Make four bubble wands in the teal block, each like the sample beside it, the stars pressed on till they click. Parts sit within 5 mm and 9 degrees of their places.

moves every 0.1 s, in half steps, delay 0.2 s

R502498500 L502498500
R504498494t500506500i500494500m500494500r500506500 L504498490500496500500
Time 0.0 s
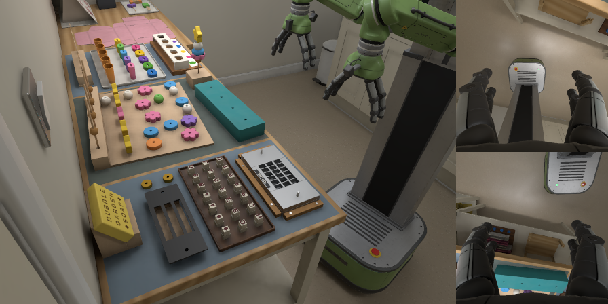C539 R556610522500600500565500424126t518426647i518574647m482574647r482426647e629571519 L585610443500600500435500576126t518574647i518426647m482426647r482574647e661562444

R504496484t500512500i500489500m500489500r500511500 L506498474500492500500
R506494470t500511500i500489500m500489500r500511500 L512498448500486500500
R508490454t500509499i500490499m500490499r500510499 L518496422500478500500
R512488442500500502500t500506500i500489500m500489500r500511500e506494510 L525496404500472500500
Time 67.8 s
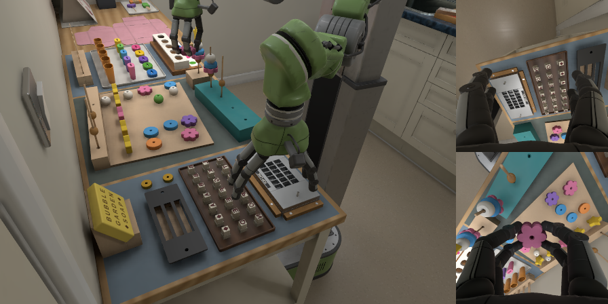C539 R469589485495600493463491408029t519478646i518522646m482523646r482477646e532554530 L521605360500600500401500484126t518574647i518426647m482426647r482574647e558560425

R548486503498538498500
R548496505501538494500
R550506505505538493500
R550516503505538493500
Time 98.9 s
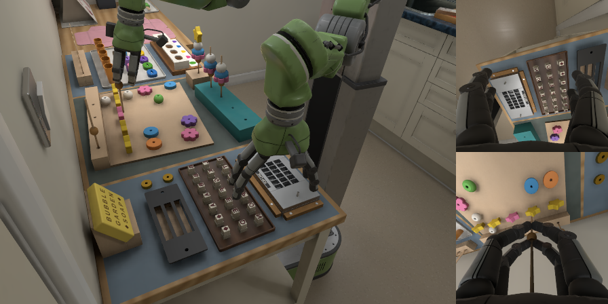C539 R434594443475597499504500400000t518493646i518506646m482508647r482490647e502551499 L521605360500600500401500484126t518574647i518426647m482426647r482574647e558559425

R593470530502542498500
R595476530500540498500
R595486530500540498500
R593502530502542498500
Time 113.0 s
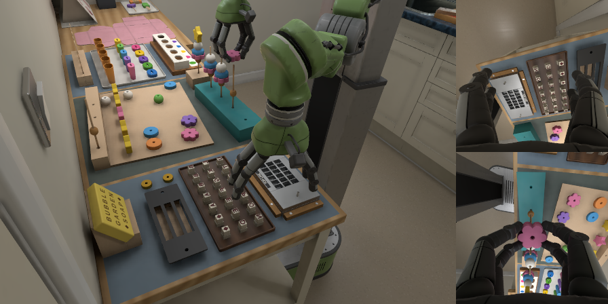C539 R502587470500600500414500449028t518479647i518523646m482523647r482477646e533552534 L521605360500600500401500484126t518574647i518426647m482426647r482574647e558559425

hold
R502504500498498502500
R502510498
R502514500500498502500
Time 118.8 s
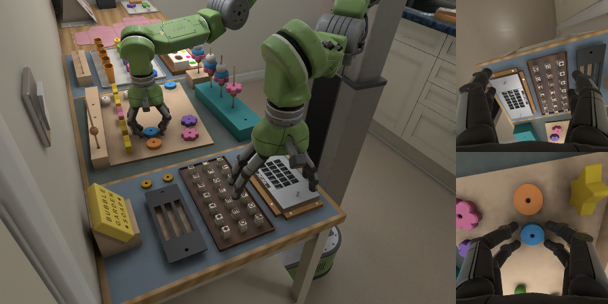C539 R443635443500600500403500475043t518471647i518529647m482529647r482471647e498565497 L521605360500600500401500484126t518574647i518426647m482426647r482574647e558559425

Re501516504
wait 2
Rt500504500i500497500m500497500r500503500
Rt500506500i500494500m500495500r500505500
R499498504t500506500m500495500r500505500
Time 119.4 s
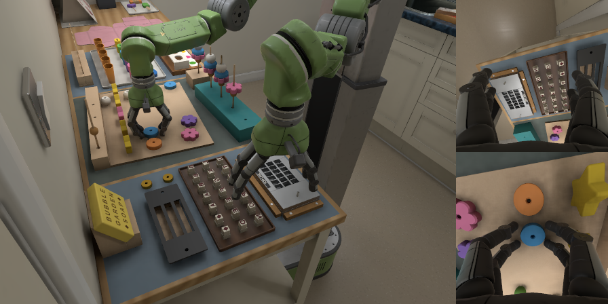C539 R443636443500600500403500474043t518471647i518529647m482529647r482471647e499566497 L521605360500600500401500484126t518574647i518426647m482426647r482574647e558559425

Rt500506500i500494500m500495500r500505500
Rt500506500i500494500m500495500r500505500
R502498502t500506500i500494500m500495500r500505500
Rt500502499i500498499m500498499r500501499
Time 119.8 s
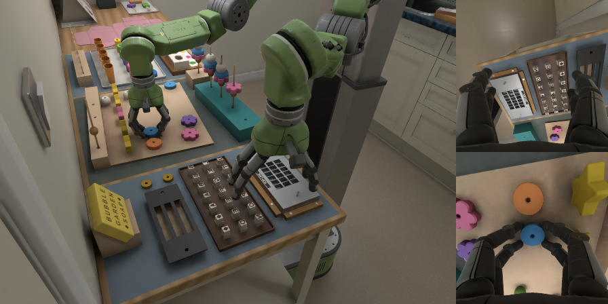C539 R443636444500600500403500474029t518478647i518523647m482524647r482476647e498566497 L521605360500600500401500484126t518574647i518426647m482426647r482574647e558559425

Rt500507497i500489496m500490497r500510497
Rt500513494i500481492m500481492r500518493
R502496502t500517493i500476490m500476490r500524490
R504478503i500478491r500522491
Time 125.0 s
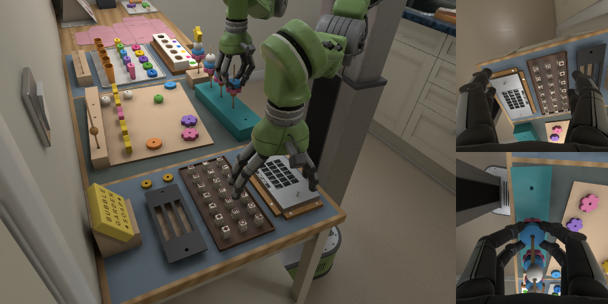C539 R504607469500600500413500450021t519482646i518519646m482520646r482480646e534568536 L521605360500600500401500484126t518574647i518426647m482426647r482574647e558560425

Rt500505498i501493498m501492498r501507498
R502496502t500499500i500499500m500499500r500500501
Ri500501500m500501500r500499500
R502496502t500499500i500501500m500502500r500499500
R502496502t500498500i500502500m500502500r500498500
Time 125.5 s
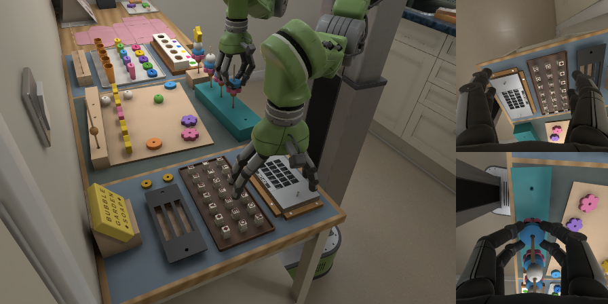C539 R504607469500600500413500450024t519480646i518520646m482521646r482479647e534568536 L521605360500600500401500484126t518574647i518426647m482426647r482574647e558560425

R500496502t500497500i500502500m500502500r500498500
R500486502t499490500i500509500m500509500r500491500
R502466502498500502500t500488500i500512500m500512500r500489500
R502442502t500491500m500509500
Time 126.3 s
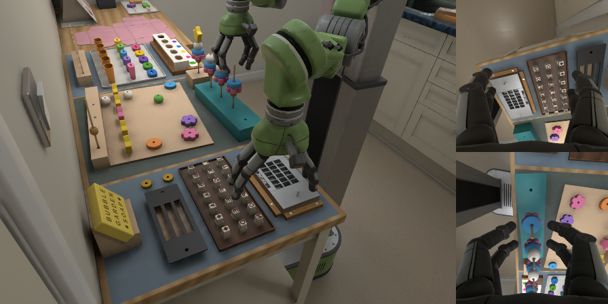C539 R504593469499600497413497450051t519467647i518534647m482534647r482467647e534561536 L521605360500600500401500484126t518574647i518426647m482426647r482574647e558560425

R459484514502482500500
R440504519502474500500
R424516523502466500500
R418526524502462500500
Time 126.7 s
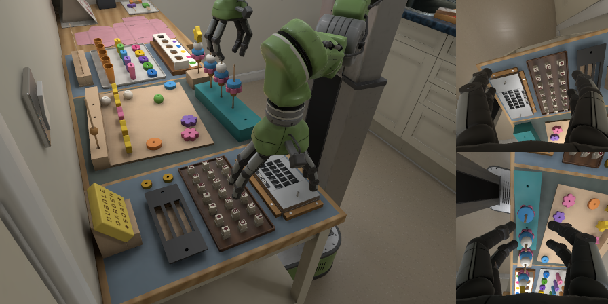C539 R497586471499600496418497443051t519467647i518534647m482534647r482466647e534554535 L521605360500600500401500484126t518574647i518426647m482426647r482574647e558560425

R416534524502462502500
R415540526502460502500
R417540526500460502500
R417540526500462502500
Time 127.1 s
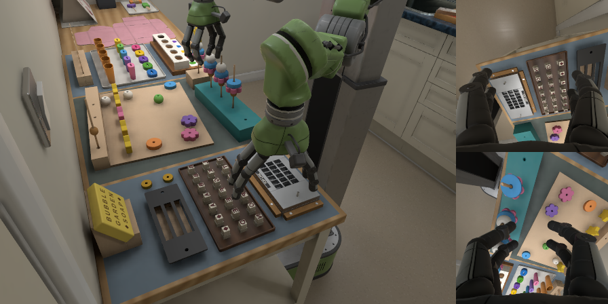C539 R480592476500600497437498423051t519467647i518534647m482534647r482466647e532554530 L521605360500600500401500484126t518574647i518426647m482426647r482574647e558560425

R418538524500462502500
R418538524500460502500
R416540524500460502500
R416540524502460502500e448498480
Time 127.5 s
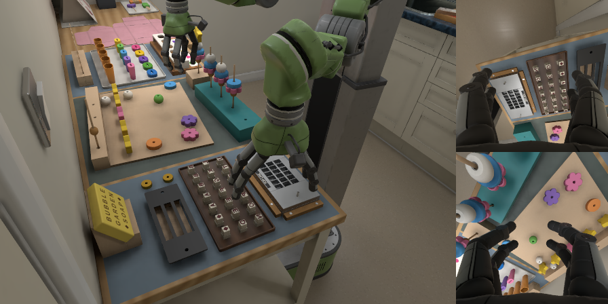C539 R462601481501600497461498408051t519467647i518534647m482534647r482466647e524556524 L521605360500600500401500484126t518574647i518426647m482426647r482574647e558560425

R418538524502462502500e446502482 Le500496500
R418538524500462502500
R418540524500460502500
R416538524500460502500
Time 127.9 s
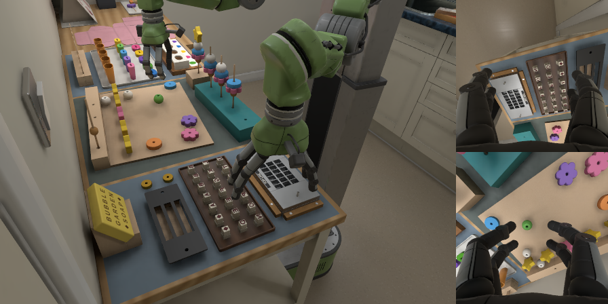C539 R444609486502600498489499401051t519467647i518534647m482534647r482466647e513557520 L521605360500600500401500484126t518574647i518426647m482426647r482574647e558559425

R418538524500460502500
R420538522500462502500
R424536521499464504500
R439528517499472504500
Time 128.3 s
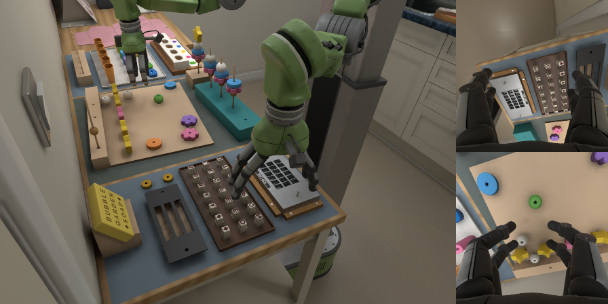C539 R426618491503600499519498402051t519467647i518534647m482534647r482466647e499556517 L521605360500600500401500484126t518574647i518426647m482426647r482574647e558559425

R458518512500480502500
R479508505500488502500
R494502501
hold
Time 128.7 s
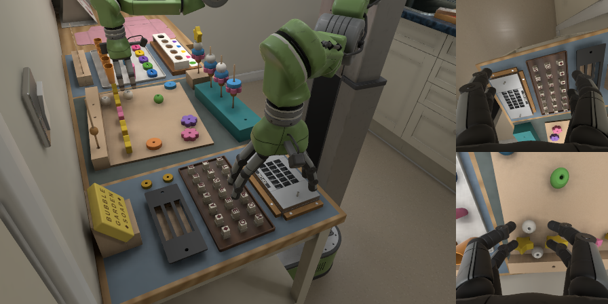C539 R414623494503600499537498407051t519467647i518534647m482534647r482466647e487554516 L521605360500600500401500484126t518574647i518426647m482426647r482574647e558559425

hold
hold
hold
hold
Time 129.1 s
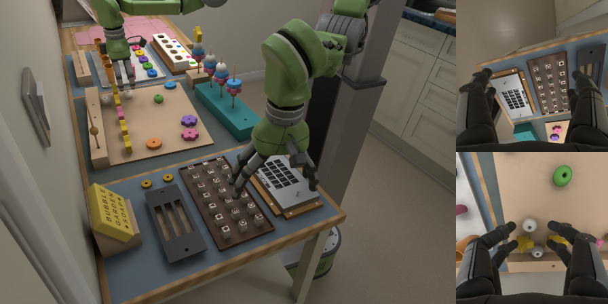C539 R413624494502600499538498407051t519467647i518534647m482534647r482466647e486554516 L521605360500600500401500484126t518574647i518426647m482426647r482574647e558559425

R500500500
hold
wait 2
R501514504502500502500t500505500i500494500m500494500r500506500
R503530509t500511500i500489500m500489500r500511500
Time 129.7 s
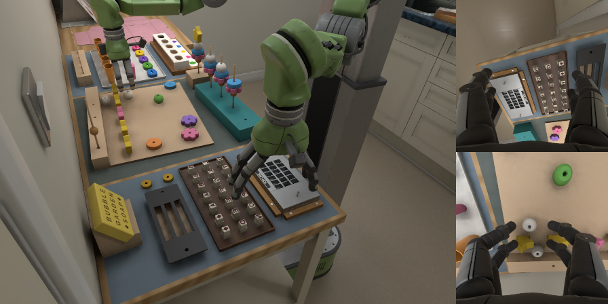C539 R413624494502600499538498407051t519467647i518534647m482534647r482466647e486554516 L521605360500600500401500484126t518574647i518426647m482426647r482574647e558559425

R505538507500500502500t500504499i500494499m500494499r500506499
R501538504t500501500i500499500m500499500r500501500
R501532504t500503500i500496500m500497500r500503500
R502522502t500506499i500492498m500492498r500508498
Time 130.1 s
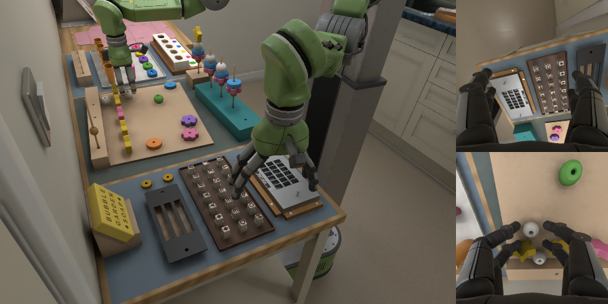C539 R413630495501600500538499407036t519474646i518526646m482526646r482474646e486557516 L521605360500600500401500484126t518574647i518426647m482426647r482574647e558559425

R502512502t500501500i500499500m500499500r500502500
Rt500501500i500498500m500498500r500502500
R502498500t500507499i500490498m500490498r500510498
Rt500501500i500498500m500498500r500502500
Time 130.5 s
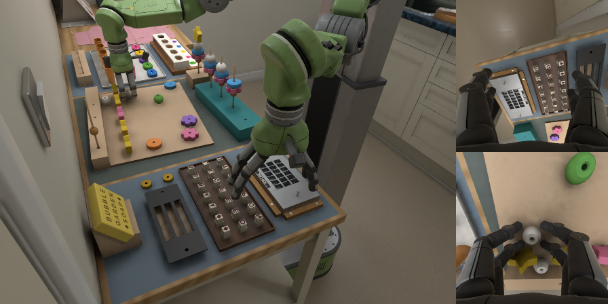C539 R413635495501600500538499407029t519477646i518522646m482522646r482478646e486558516 L521605360500600500401500484126t518574647i518426647m482426647r482574647e558559425

Rt500499501i500503501m500503501r500497501
hold
R502498502m500503501
hold
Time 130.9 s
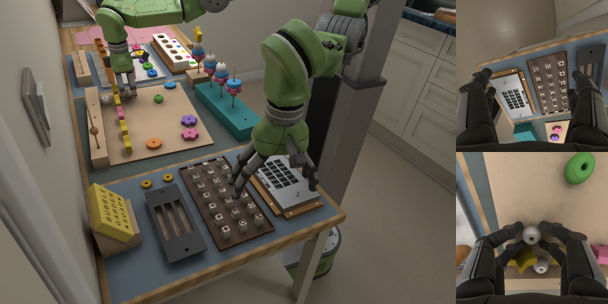C539 R413634495501600500538499407026t519478646i518520646m482521646r482480646e486558516 L521605360500600500401500484126t518574647i518426647m482426647r482574647e558559425

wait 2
R502500500t500505500i500495500m500495500r500505500
R502504500
Rt500505500i500495500m500495500r500505500
Rt500505500i500495500m500495500r500505500
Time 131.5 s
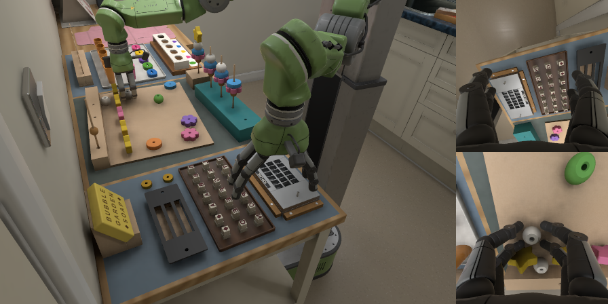C539 R413635495501600500538499407023t519481647i518520647m482520647r482480647e486558516 L521605360500600500401500484126t518574647i518426647m482426647r482574647e558559425

Rt500505500i500495500m500495500r500505500
Rt500505500i500495500m500495500r500505500
Rt500505500i500495500m500495500r500505500
Rt500502499i500497499m500497499r500503499
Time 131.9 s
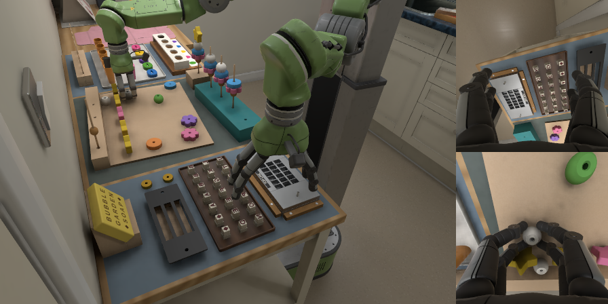C539 R413635495501600500538499407012t519487647i518515647m482515647r482485647e486558516 L521605360500600500401500484126t518574647i518426647m482426647r482574647e558559425

Rt500506497i500492496m500491496r500509496
R502496500t500509495i500486493m500486493r500514493
R502478500t500510495i500486493m500485493r500515493
R508460499500502500500i500487495
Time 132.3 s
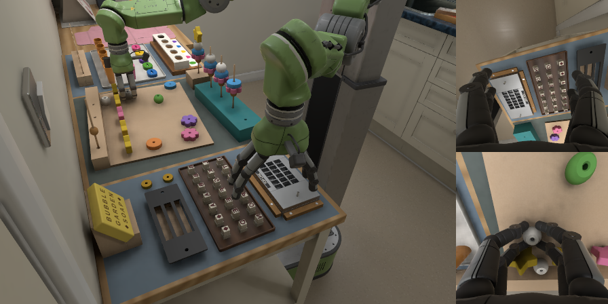C539 R413635495501600500538499407008t519489646i518513646m482513647r482487646e486558516 L521605360500600500401500484126t518574647i518426647m482426647r482574647e558559425

R523454495500510500500m500488495r500513495
R542456490500520500500t499507497
R563456483500530500500i500488495
R580454480500536500500
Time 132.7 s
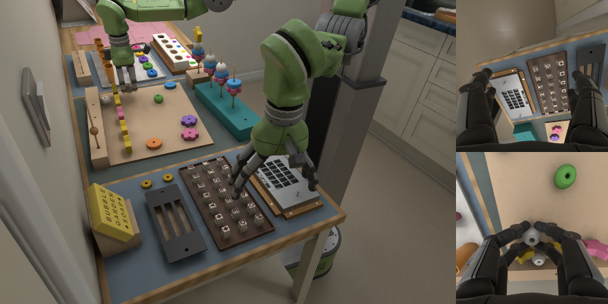C539 R416628494500600500533499406005t520490645i518511645m482511645r482489645e489558516 L521605360500600500401500484126t518574647i518426647m482426647r482574647e558559425

R586452479500538500500e568500508
R586452477500540498500e565494510
R586452477500540498500
R588456477498540498500
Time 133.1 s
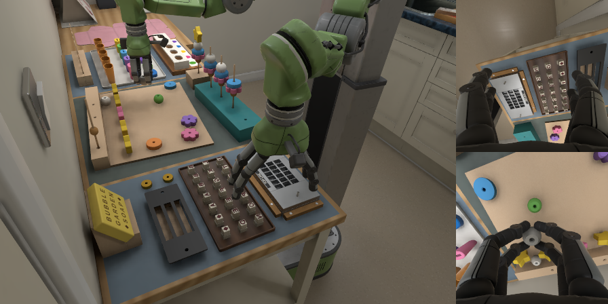C539 R433617490499600499508499400005t520490645i518511645m482511645r482489646e503559518 L521605360500600501401500484126t518574647i518426647m482426647r482574647e558559425

R588454477498542498500
R586452477500542498500
R586452477500540498500
R588454477500540498500
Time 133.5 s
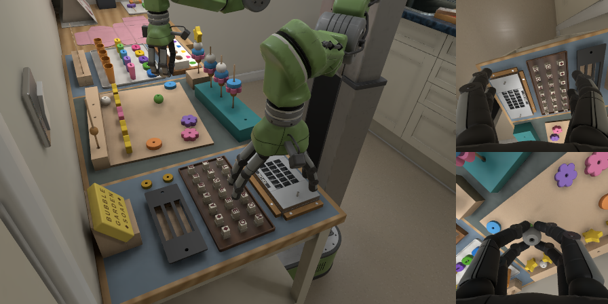C539 R451607485499600499478499403005t520490645i518511645m482511645r482489646e517559521 L521605360500600500401500484126t518574647i518426647m482426647r482574647e558558425

R588454477498540498500
R588452477498540498500
R586454479500540498500
R586456477500540498500
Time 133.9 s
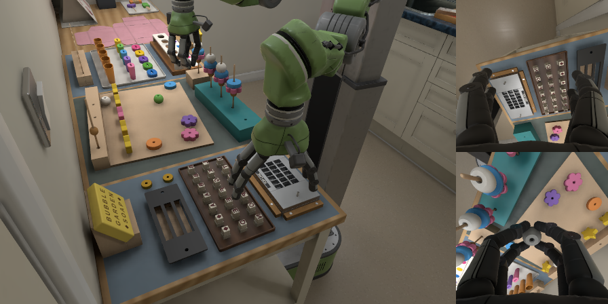C539 R469597479499600499450498413005t520490645i518511645m482511645r482489646e527557526 L521605360500600500401500484126t518574647i518426647m482426647r482574647e558558425

R590462477500540498500
R590472477500540498500
R588484477501538496500
R582492478501536496500
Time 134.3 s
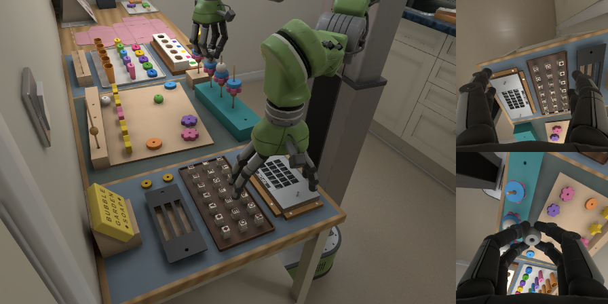C539 R488588474498600499427498431005t520490645i518511645m482511645r482489646e532554531 L521605360500600500401500484126t518574647i518426647m482426647r482574647e558558425

R563498485500526498500
R540502492500516498500
R521502497500508498500
Rt498507497i501488495m501489496r501513494
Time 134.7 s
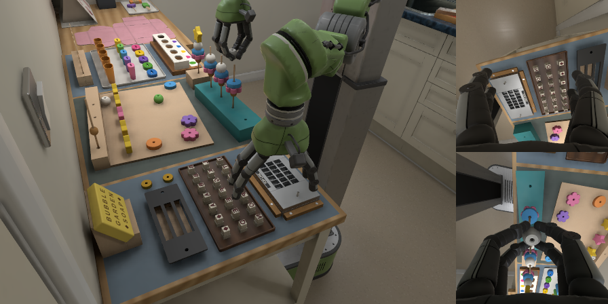C539 R502587470499600500414499449005t520490645i518511645m482511645r482489646e534553535 L521605360500600500401500484126t518574647i518426647m482426647r482574647e558558425

R502500500500500498500
hold
Ri501488495m501488495r501512495
Ri501488495m501488495r501512495
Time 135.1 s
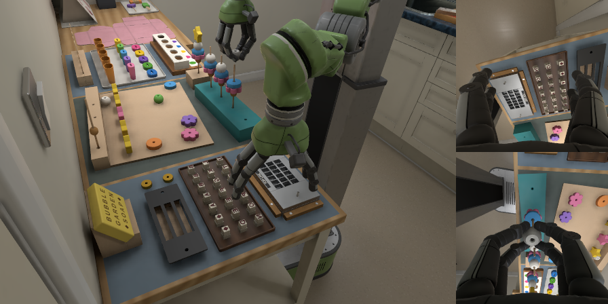C539 R504587470500600501413500451005t519490645i518511645m482511646r482489645e533552535 L521605360500600500401500484126t518574647i518426647m482426647r482574647e558558425

R500502502i501488495m501488495r501512495
R500506500500500498500i501488495m501488495r501512495
R502508500i501488495m501488495r501512495
R502510500502500498500i501488495m501488495r501512495
R502512500i501488495m501488495r501512495
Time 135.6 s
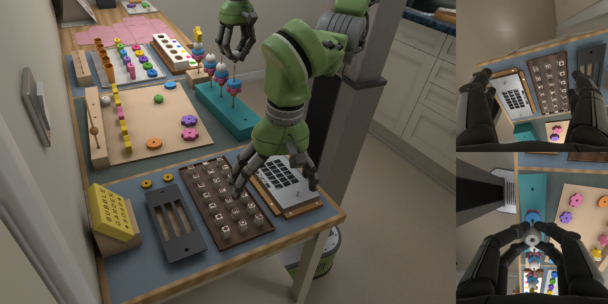C539 R504588469501600501413501451005t519490645i518511645m482511646r482489645e533553534 L521605360500600500401500484126t518574647i518426647m482426647r482574647e558558425

R500516500i501487495m501488495r501512495
R500522502i501487495m501488495r501512495
R500530502i501488495m501488495r501512495
R502544502i501488494m501488495r501512494
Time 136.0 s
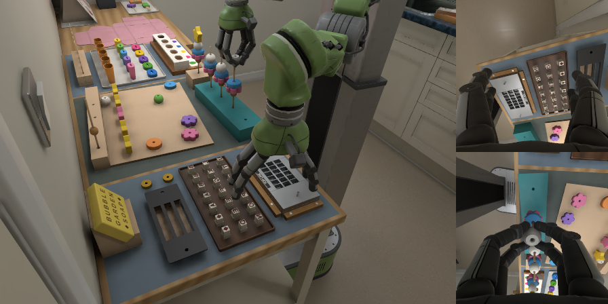C539 R504591469501600502413502451005t519490645i518511645m482511646r482489645e533554534 L521605360500600500401500484126t518574647i518426647m482426647r482574647e558558425

R500552500i501488494m501488495r501512494
R500544500i501488495m501488495r501512495
R500528502i501488495m501488495r501512495e501518504
R502514502i501488495m501488495r501512495e501506504
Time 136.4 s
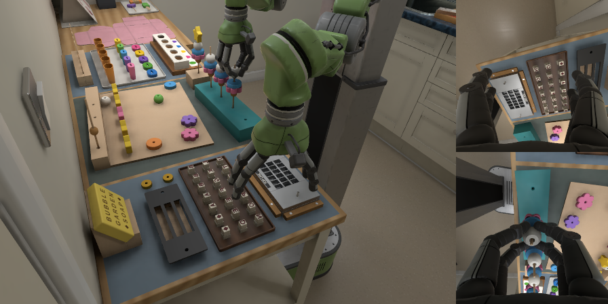C539 R504601469501600502413502451005t519490645i518511645m482511646r482489645e533562534 L521605360500600500401500484126t518574647i518426647m482426647r482574647e558558425

Ri501488495m501489495r501513495e502500502
R502500502i501488495m501489495r501512495
Ri501488495m501489495r501513495
Ri501488495m501489495r501513495
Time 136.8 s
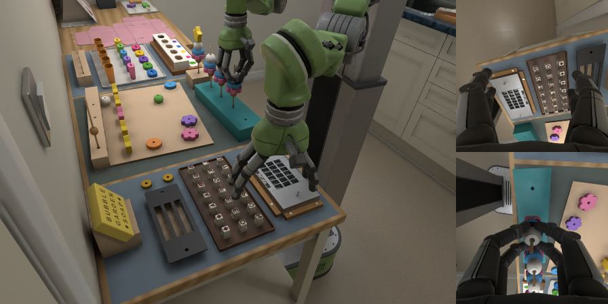C539 R504604469501600502413502451005t519490645i518511645m482511645r482489645e533564535 L521605360500600500401500484126t518574647i518426647m482426647r482574647e558558425

Ri501488495m501489495r501513494
Rt499504499i501494498m501494498r501506498
R502498502t500501500i500499500m500499500r500500499
Rt500499500i500501500m500501500r500499500
R502498502t500499500i500501500m500502500r500499500
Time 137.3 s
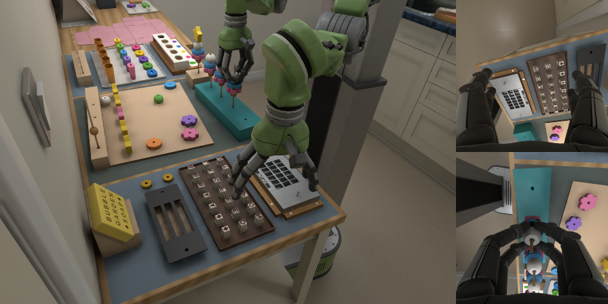C539 R504604469501600502413502451006t519489646i518511646m482511646r482488646e533564535 L521605360500600500401500484126t518574647i518426647m482426647r482574647e558558425

Rt500498500i500502500m500502500r500498500
Rt499497500i500502500m500503500r500498500
Rt499489500i500510500m500510500r500491500
Rt499483500i500516500m500517500r500484500
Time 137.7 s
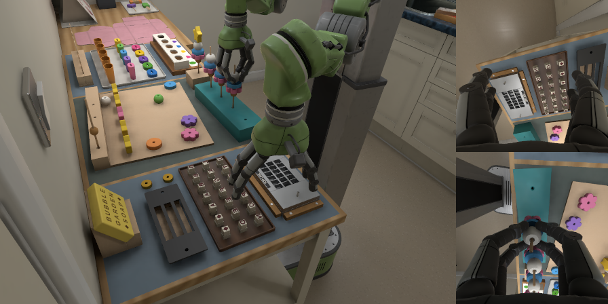C539 R504603469501600502413502451010t519488646i518514646m482513646r482486646e533564535 L521605360500600500401500484126t518574647i518426647m482426647r482574647e558558425

Rt500487500i500515500r500487500
Rt500495500i500506500m500507500r500494500
Rm500501500
hold
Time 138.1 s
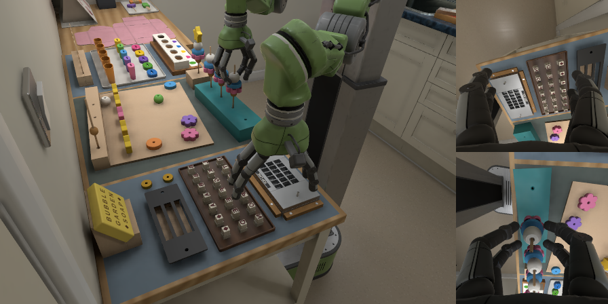C539 R504603469501600502413502451041t518472646i518529646m482529646r482472646e533564535 L521605360500600500401500484126t518574647i518426647m482426647r482574647e558558425

hold
R500498502
R500496502
hold
R502486500
R502466500498500500500
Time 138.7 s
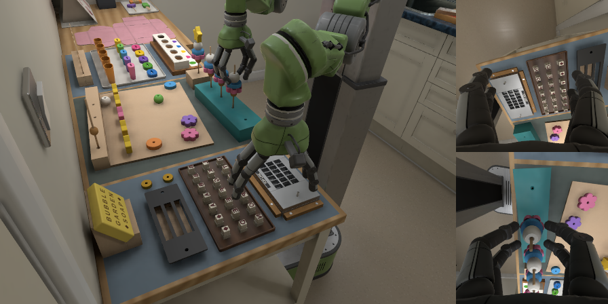C539 R504603469501600502413502451040t518472646i518528646m482528646r482472646e533564535 L521605360500600500401500484126t518574647i518426647m482426647r482574647e558558425

R502446502496500501500
R501432504493500503500
R498434500493498503500
R491454495496494501500
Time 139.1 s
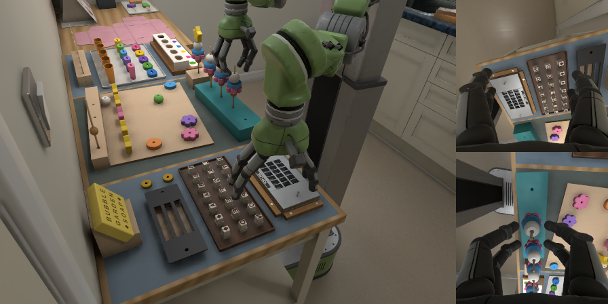C539 R504595469501600499413500451040t518472646i518528646m482528646r482472646e533560535 L521605360500600500401500484126t518574647i518426647m482426647r482574647e558558425

R476478486499488504500
R459500476501478504500
R446516466501470506500
R437522460503464509500
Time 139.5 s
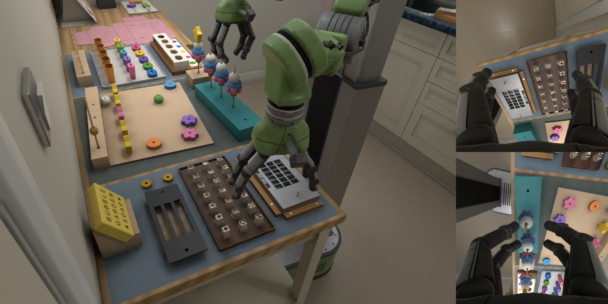C539 R500587467499600497416497445040t518472646i518528646m482528646r482472646e533554533 L521605360500600500401500484126t518574647i518426647m482426647r482574647e558558425

R436524458503462509500e471508451
R436524458501462508500e471506453
R433524460501464508500
R433522460501464508500
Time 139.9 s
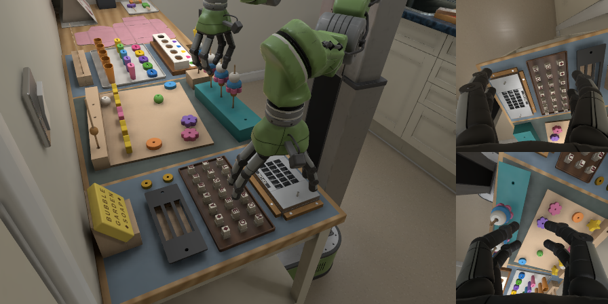C539 R487592458495600499434496425040t518472646i518528646m482528646r482472646e527555523 L521605360500600500401500484126t518574647i518426647m482426647r482574647e558558425

R433522460501462508500
R436524458501462508500
R436524458501462508500
R436524458501462508500
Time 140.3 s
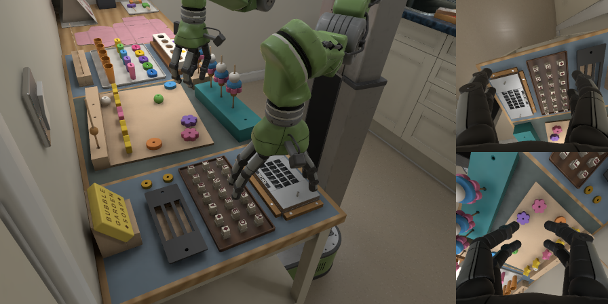C539 R472597449491600499457495410040t518472646i518528646m482528646r482472646e520556512 L521605360500600500401500484126t518574647i518426647m482426647r482574647e558559425

R435524460501462508500
R433524460500462510500
R433524460500462510500
R435524460499462508500
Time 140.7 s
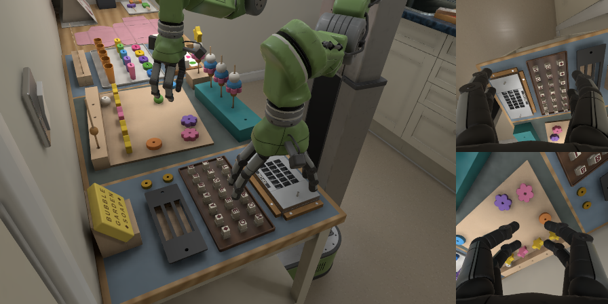C539 R458602440486599497483495402040t518472646i518528646m482528646r482472646e512557503 L521605360500600500401500484126t518574647i518426647m482426647r482574647e558559425

R435524460499462508500
R434524458501462508500
R435522460501464508500e459478462
R437522462501464508500e459474465
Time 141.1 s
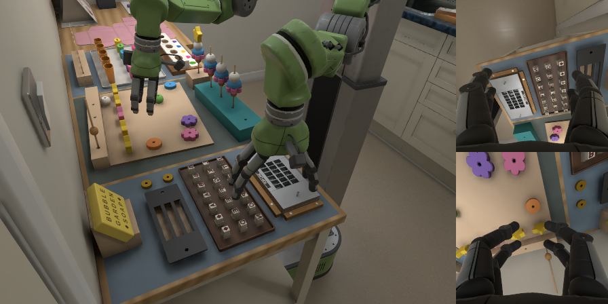C539 R443607431482598494511496401040t518472646i518528646m482528646r482472646e504555495 L521605360500600500401500484126t518574647i518426647m482426647r482574647e558559425

R450518468499470508500
R467512479499480506500
R481504489499488504500
hold
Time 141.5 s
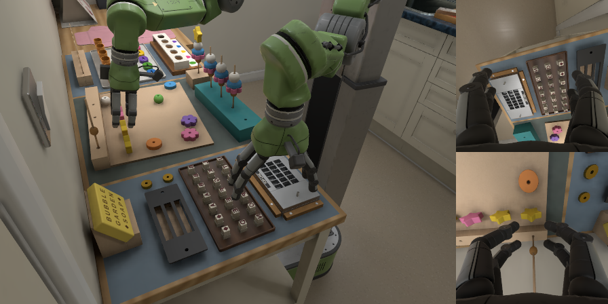C539 R431612423480598491534499406040t518472646i518528646m482528646r482472646e495550487 L521605360500600500401500484126t518574647i518426647m482426647r482574647e558559425

R500498502
hold
hold
hold
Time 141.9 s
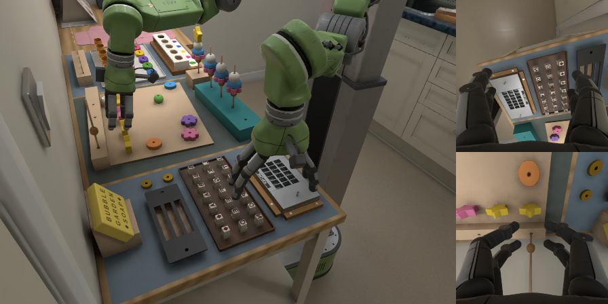C539 R429612422479597491537499407040t518472646i518528646m482528646r482472646e493549486 L521605360500600500401500484126t518574647i518426647m482426647r482574647e558559425

R486500498500500502500t500502500i500498500m500498500r500502500
R473502494t500504500i500496500m500496500r500504500
R465500491500502502500t500504500
R465502491t500504501i500496501m500496501r500504501
R469500491500500502500t500504501i500496501m500496501r500504501
